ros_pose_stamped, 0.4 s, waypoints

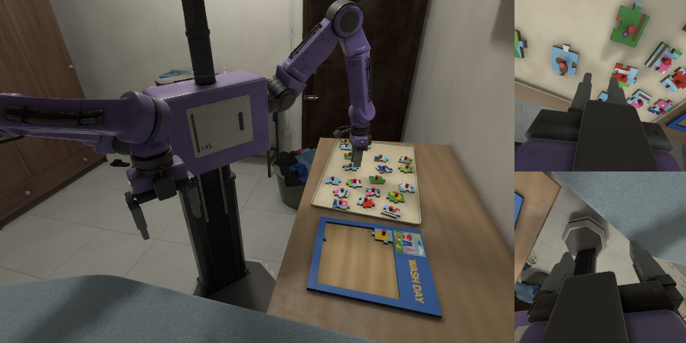R 381 -248 295, 0 0 -100, 0 -100 0, 94. L 192 531 76, 1 -1 -100, 81 -59 1, 30. Base. Camera 858 -318 649, -75 43 -50, 53 84 -7
right_pose: {position: {x: 0.3815, y: -0.2481, z: 0.2950}, orientation: {x: -1.000, y: 0.001, z: 0.000, w: 0.001}}
right_gripper: {position: 0.0940}
left_pose: {position: {x: 0.1920, y: 0.5314, z: 0.0762}, orientation: {x: 0.892, y: 0.452, z: 0.002, w: 0.005}}
left_gripper: {position: 0.0297}
base: {forward: 0.0000, left: 0.0000, turn_left: 0.000}

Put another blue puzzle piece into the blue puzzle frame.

right_pose: {position: {x: 0.3815, y: -0.2480, z: 0.2950}, orientation: {x: -1.000, y: 0.000, z: 0.000, w: 0.000}}
left_pose: {position: {x: 0.1352, y: 0.5732, z: 0.0561}, orientation: {x: 0.777, y: 0.630, z: -0.001, w: 0.001}}
